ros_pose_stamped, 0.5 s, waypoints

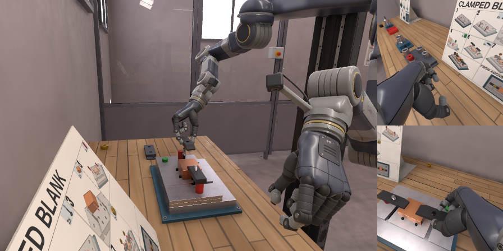R 379 -215 946, 19 46 -87, 93 -38 0, 11, tips 17 29 124, 16 66 125, 7 45 63, -10 43 56, -22 42 51. L 560 222 987, 30 -30 -91, -70 -71 0, 22, tips 17 -21 106, 17 -72 108, 6 -44 74, -10 -41 66, -21 -39 59. Base. Camera 871 383 1212, -62 -74 -27, -77 63 3
right_pose: {position: {x: 0.3786, y: -0.2155, z: 0.9460}, orientation: {x: -0.803, y: -0.539, z: -0.212, w: 0.141}}
right_gripper: {position: 0.0111}
right_thumb: {thumb_x: 0.0166, thumb_y: 0.0294, thumb_z: 0.1243}
right_index: {index_x: 0.0157, index_y: 0.0656, index_z: 0.1253}
right_middle: {middle_x: 0.0067, middle_y: 0.0453, middle_z: 0.0625}
right_ring: {ring_x: -0.0099, ring_y: 0.0431, ring_z: 0.0562}
right_little: {little_x: -0.0216, little_y: 0.0415, little_z: 0.0511}
left_pose: {position: {x: 0.5602, y: 0.2223, z: 0.9866}, orientation: {x: 0.903, y: -0.371, z: 0.201, w: 0.083}}
left_gripper: {position: 0.0215}
left_thumb: {thumb_x: 0.0169, thumb_y: -0.0214, thumb_z: 0.1063}
left_index: {index_x: 0.0166, index_y: -0.0721, index_z: 0.1078}
left_middle: {middle_x: 0.0062, middle_y: -0.0437, middle_z: 0.0738}
left_ring: {ring_x: -0.0096, ring_y: -0.0406, ring_z: 0.0662}
left_little: {little_x: -0.0211, little_y: -0.0390, little_z: 0.0594}
base: {forward: 0.0000, left: 0.0000, turn_left: 0.000}

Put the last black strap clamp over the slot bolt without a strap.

right_pose: {position: {x: 0.3870, y: -0.2184, z: 0.9428}, orientation: {x: -0.809, y: -0.530, z: -0.211, w: 0.142}}
right_gripper: {position: 0.0000}
right_thumb: {thumb_x: 0.0192, thumb_y: 0.0633, thumb_z: 0.1093}
right_index: {index_x: 0.0213, index_y: 0.0320, index_z: 0.1098}
right_middle: {middle_x: 0.0068, middle_y: 0.0453, middle_z: 0.0624}
right_ring: {ring_x: -0.0100, ring_y: 0.0430, ring_z: 0.0559}
right_little: {little_x: -0.0212, little_y: 0.0413, little_z: 0.0516}
left_pose: {position: {x: 0.5602, y: 0.2223, z: 0.9865}, orientation: {x: 0.903, y: -0.371, z: 0.201, w: 0.083}}
left_gripper: {position: 0.0220}
left_thumb: {thumb_x: 0.0169, thumb_y: -0.0213, thumb_z: 0.1063}
left_index: {index_x: 0.0164, index_y: -0.0723, index_z: 0.1076}
left_ring: {ring_x: -0.0097, ring_y: -0.0406, ring_z: 0.0664}
left_little: {little_x: -0.0211, little_y: -0.0395, little_z: 0.0586}
